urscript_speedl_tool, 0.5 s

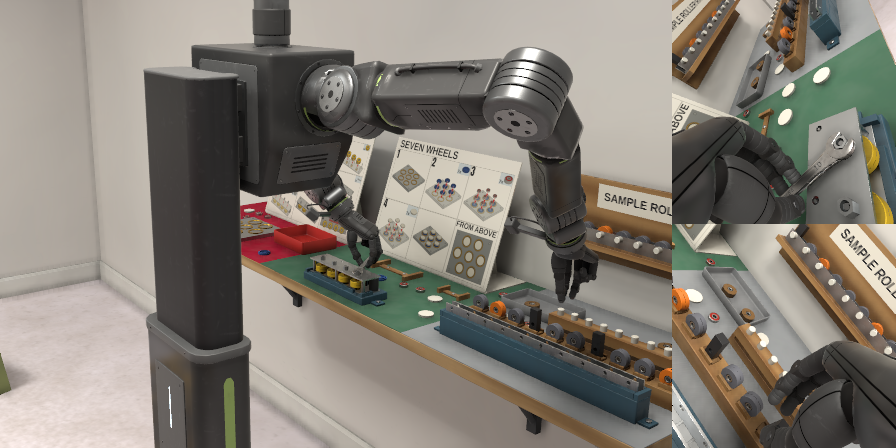R 396 489 1332, 0 100 0, 60 0 80, 16, tips 12 25 104, 20 54 105, 5 54 106, -8 33 55, -18 33 50. L 68 574 1762, 8 99 6, -93 5 37, 6, tips 13 -30 104, 20 -49 105, 5 -49 105, -8 -35 47, -17 -32 45. Base. Camera 640, 0 27 96, 100 -1 0

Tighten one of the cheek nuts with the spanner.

speedl(in_tool([0.000, 0.001, 0.000, 0.00, 0.00, 0.00]), a=5) # right
rq_move(203) # right
set_thumb([0.000, 0.000, 0.000]) # right
set_index([0.000, 0.000, 0.000]) # right
set_middle([0.000, 0.000, 0.000]) # right
set_ring([0.000, 0.000, 0.000]) # right
set_little([0.000, 0.000, 0.000]) # right
speedl(in_tool([0.004, -0.034, 0.002, 0.05, 0.04, 0.60]), a=5) # left
rq_move(255) # left
set_thumb([0.000, 0.000, 0.000]) # left
set_index([0.000, 0.000, 0.000]) # left
set_middle([0.000, 0.000, 0.000]) # left
set_ring([0.000, 0.000, 0.000]) # left
set_little([0.000, 0.000, 0.000]) # left
set_base([0.000, 0.000, 0.000])
